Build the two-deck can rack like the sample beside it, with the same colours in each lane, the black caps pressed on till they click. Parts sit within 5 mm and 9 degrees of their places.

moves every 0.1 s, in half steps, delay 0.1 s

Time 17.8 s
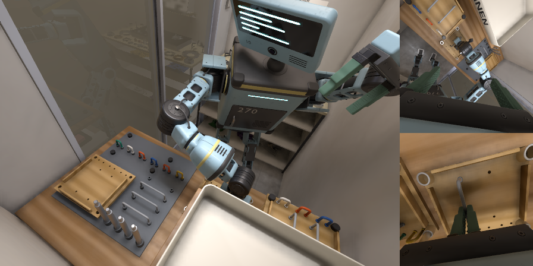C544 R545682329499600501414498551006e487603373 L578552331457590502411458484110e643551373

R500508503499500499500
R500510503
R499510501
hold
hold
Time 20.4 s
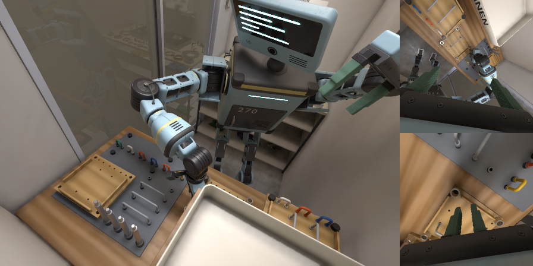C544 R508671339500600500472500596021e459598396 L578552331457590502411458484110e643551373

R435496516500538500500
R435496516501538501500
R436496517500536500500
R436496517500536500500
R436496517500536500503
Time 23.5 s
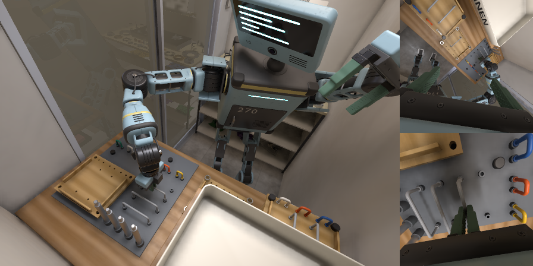C544 R470677348500600501546499589006e446602418 L578552331457590502411458484110e643551373

R543468492500470500500
R551484490500464500500
R554496490500462500500
R553502491501462499500e513490471
R553500491501464499500
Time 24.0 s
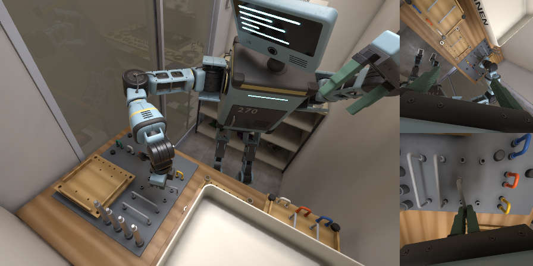C544 R482672346500600501518500598006e448600414 L578552331457590502411458484110e643551373

R553498491500464500500
R551500490499464499500
R551500490499462499500
R553500491500462500500
R553500491500464500500
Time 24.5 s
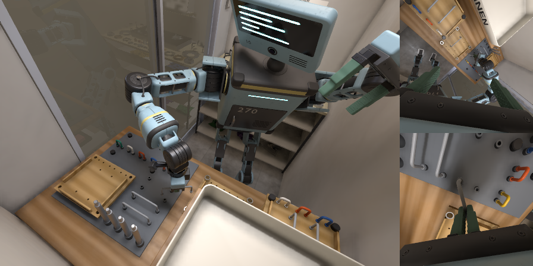C544 R496672344500600500484500599006e452598406 L578552331457590502411458484110e643551373

R551500490500464500500
R551500490500464500500
R553500491500464500500e526494464
R553500491500464500500e526492467
R551500490500462500500e526492469
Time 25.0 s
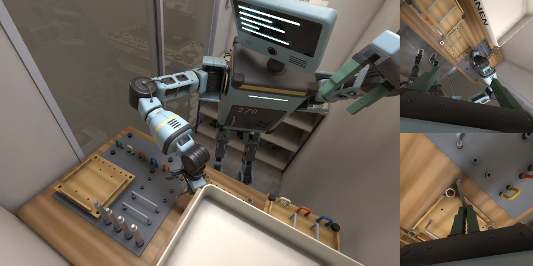C544 R510672342500600501452499588006e458598397 L578552331457590502411458484110e643551373

R551498490499462499500
R553502491500464500500
R553502491500464500500
R551502490500464500500
R547512491500466500500
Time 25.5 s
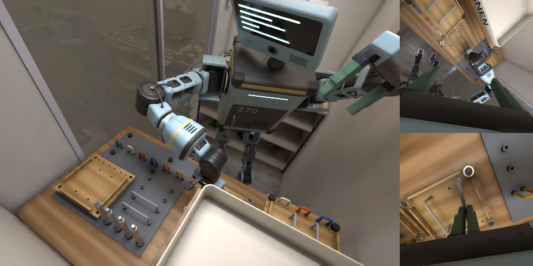C544 R524672339500600500425500566006e466597389 L578552331457590502411458484110e643551373

R540522492500472500500
R526536495500482500500
R511538497499492499500
R503526500
R500508500500500500500
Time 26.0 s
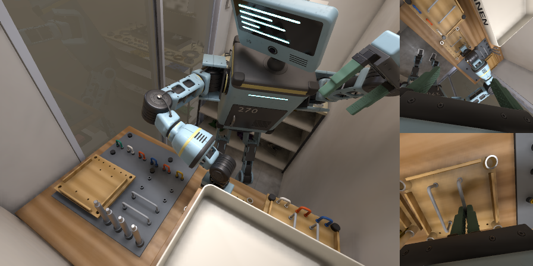C544 R531679338500600500414500551006e472601383 L578552331457590502411458484110e643551373

hold
hold
hold
R500504500
R500508500
R500508500
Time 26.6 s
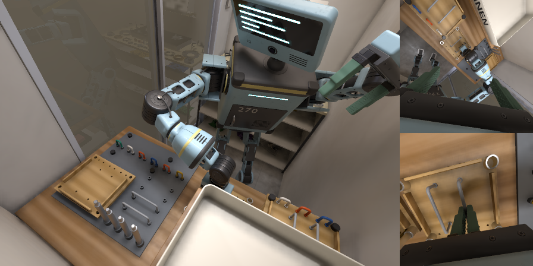C544 R531680338500600500414500551006e472601383 L578552331457590502411458484110e643551373

R500506500
R500506500
R500508500
R500508500
R500512500
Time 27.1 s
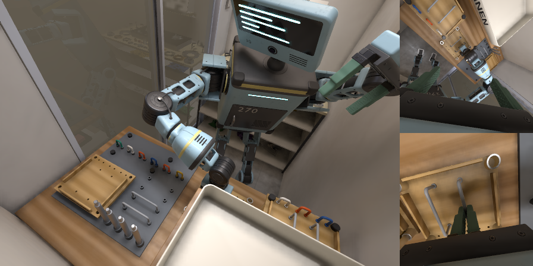C544 R531682338500600500414500551006e473602383 L578552331457590502411458484110e643551373

R500516500
R500520500
hold
R499502499
hold
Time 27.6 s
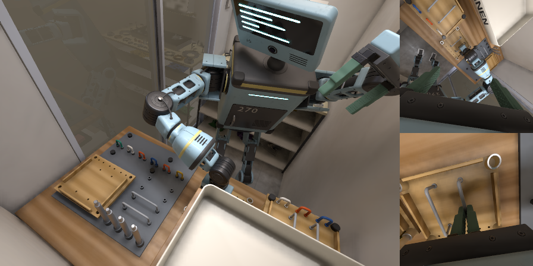C544 R531682338500600500414500551006e473602382 L578552331457590502411458484110e643551373

hold
R500498503
hold
hold
R500502500
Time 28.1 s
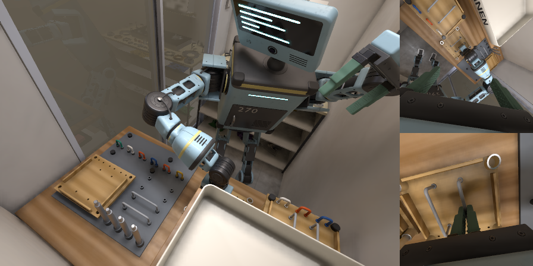C544 R531682338500600500414500551006e473603383 L578552331457590502411458484110e643551373

R500506500
R499510501
R500510503
R500508503
hold
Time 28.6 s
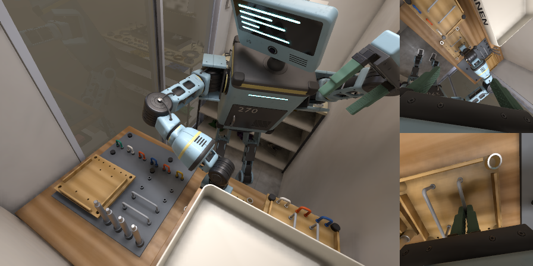C544 R531683338500600500414500551006e473603383 L578552331457590502411458484110e643551373

hold
hold
R501502501500498500512
hold
hold
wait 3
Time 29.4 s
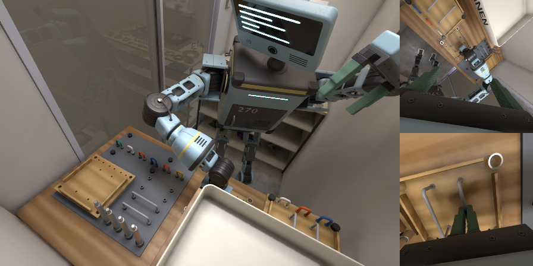C544 R531684338500600500414500551006e473603383 L578552331457590502411458484110e643551373

hold
R499500499
R499486499
R500462500500502500500
R493448507501508499500
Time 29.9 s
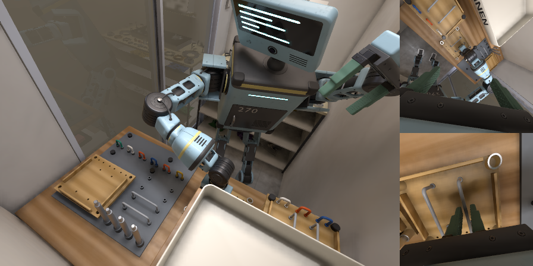C544 R531682338500600500414500551018e473603383 L578552331457590502411458484110e643551373

R478452518502518493500
R467468529503528489500
R463484530503532489500
R462494533505534487500
R464498532505534487500
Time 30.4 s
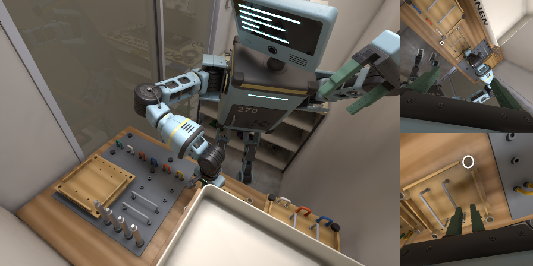C544 R524673344508600501427505568018e464600391 L578552331457590502411458484110e643551373

R462498533505532487500e459500553
R462498533503532486500
R461498532502534487503
R463496530503534489500
R464498532505532487500
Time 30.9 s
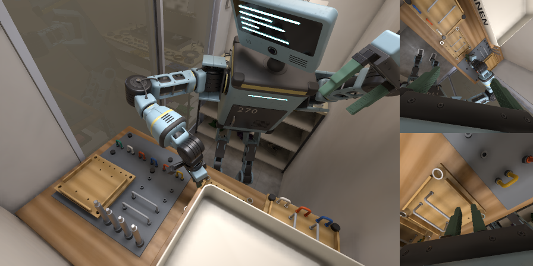C544 R514672353520598500452510587021e452601406 L578552331457590502411458484110e643551373

R463498530505532487500
R461498532505534487500
R461496532505534487500
R461496532505532487500
R463498530503532489500
